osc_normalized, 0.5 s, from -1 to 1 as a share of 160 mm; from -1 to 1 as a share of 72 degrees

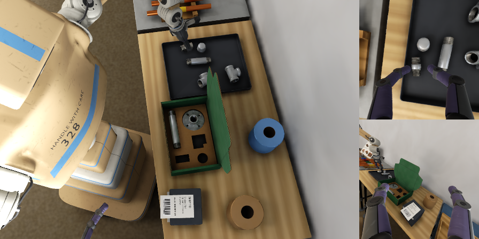R 306 -264 348, 56 82 -7, 80 -52 29, 126, tips 0 -74 146, 0 74 147. L 296 497 62, 26 18 -95, 57 -82 0, 36, tips 0 27 146, 0 -26 146. Base. Camera 446 -231 1181, -8 33 -94, 97 26 1

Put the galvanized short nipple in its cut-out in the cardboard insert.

[0.002, 0.000, -0.001, 0.000, 0.000, 0.000, -1.00, 0.000, 0.000, 0.000, 0.000, 0.000, 0.000, 0.004, -0.013, -0.200, 0.000, 0.000, 0.000, 0.42, 0.000, 0.000, 0.000, 0.000, 0.000, 0.000, 0.000, 0.000, 0.000]
